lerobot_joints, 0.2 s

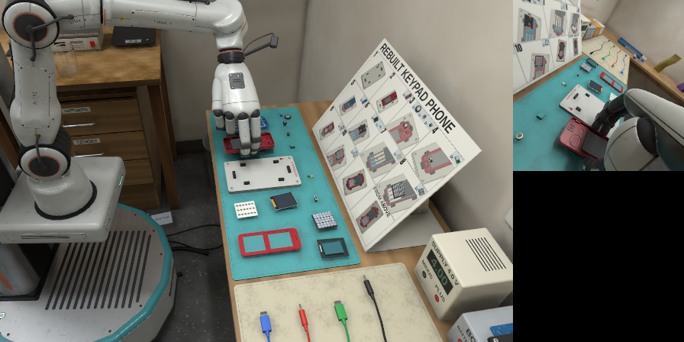R joints -14 7 95 -69 101 72, 581 -10 39, 2 -2 -100, 14 -99 2, 52, tips 21 29 177, 34 102 178, 9 103 177, -14 59 80, -31 59 73. Torso joints 213. Base. Camera 564 -819 704, 4 72 -69, 100 -4 2
{"j1.pos": -14.3, "j2.pos": 7.1, "j3.pos": 95.0, "j4.pos": -69.2, "j5.pos": 100.8, "j6.pos": 71.9, "grip.pos": 38, "thumb_x.pos": 21.1, "thumb_y.pos": 29.4, "thumb_z.pos": 176.6, "index_x.pos": 33.6, "index_y.pos": 101.7, "index_z.pos": 177.9, "middle_x.pos": 9.1, "middle_y.pos": 103.4, "middle_z.pos": 177.3, "ring_x.pos": -14.4, "ring_y.pos": 58.5, "ring_z.pos": 80.4, "little_x.pos": -30.9, "little_y.pos": 58.8, "little_z.pos": 72.8, "t1.pos": 212.6, "forward.pos": 0.0, "left.pos": 0.0, "turn_left.pos": 0.0}

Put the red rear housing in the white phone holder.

{"j1.pos": -9.3, "j2.pos": 8.3, "j3.pos": 92.6, "j4.pos": -68.8, "j5.pos": 99.1, "j6.pos": 68.9, "grip.pos": 27, "thumb_x.pos": 22.1, "thumb_y.pos": 38.4, "thumb_z.pos": 174.8, "index_x.pos": 32.9, "index_y.pos": 96.3, "index_z.pos": 176.9, "middle_x.pos": 8.9, "middle_y.pos": 99.1, "middle_z.pos": 176.3, "ring_x.pos": -14.4, "ring_y.pos": 60.4, "ring_z.pos": 79.9, "little_x.pos": -30.4, "little_y.pos": 59.0, "little_z.pos": 72.0, "t1.pos": 212.5, "forward.pos": 0.0, "left.pos": 0.0, "turn_left.pos": 0.0}
